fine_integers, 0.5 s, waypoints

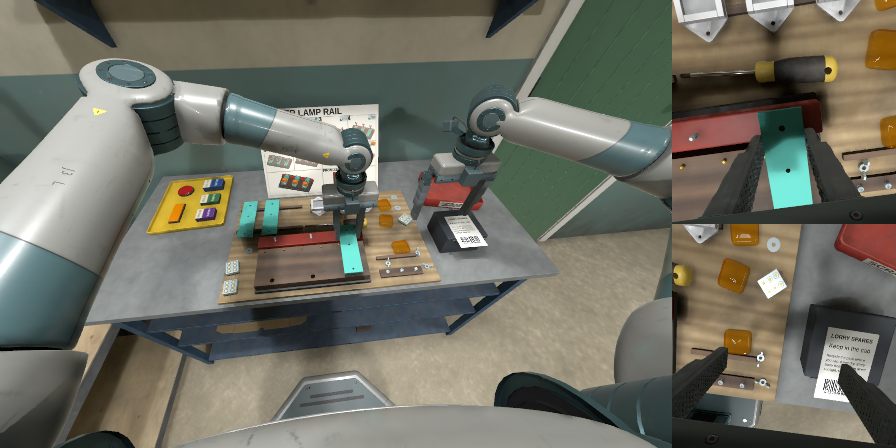R 515 -331 150, 0 0 -100, 0 -100 0, 128. L 527 -88 78, 0 0 -100, 0 -100 0, 47. Base. Camera 133 -11 579, 65 -7 -76, -11 -99 0
51460,-33147,14966,-31389,43,-45,12800,52749,-8768,7800,-31413,-25,16,4682,0,0,0

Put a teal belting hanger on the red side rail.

51466,-33142,14963,-31391,42,-33,12800,52750,-8724,6392,-31415,-24,20,3688,0,16,5
